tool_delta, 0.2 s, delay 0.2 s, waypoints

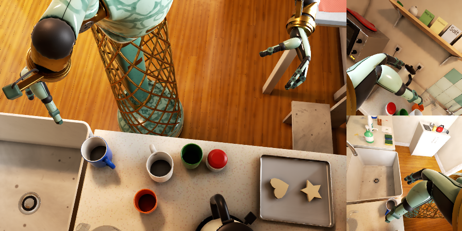R -244 550 229, -1 89 -45, -70 31 64, 81, tips 13 -10 103, 18 89 104, 3 90 105. L 238 638 360, -82 13 -55, -56 -6 82, 81, tips 13 7 104, 18 -87 105, 3 -87 105. Camera 1880, 0 93 36, 100 0 0

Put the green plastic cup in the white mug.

R501499500500500500500 L438480556506486503500t500501500i500501500m500500500
